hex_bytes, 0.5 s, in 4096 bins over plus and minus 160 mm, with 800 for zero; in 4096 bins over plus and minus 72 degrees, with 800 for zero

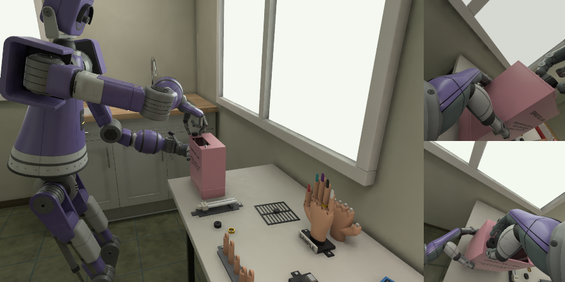R -74 369 1179, 0 100 1, 100 0 6, 30, tips 15 24 124, 24 69 125, 6 69 125, -10 40 66. L -48 493 1194, 32 8 -94, -95 0 -32, 96, tips 14 12 122, 21 -105 124, 4 -100 126, -13 -101 123. Base. Camera 607, 0 33 94, 100 0 0

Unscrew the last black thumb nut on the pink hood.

7FB8117FE80A7FB7E6C268028348017FF7C97F78007B67FE8008008008008008008008008001CB800800800800800800800800800800800800800800800
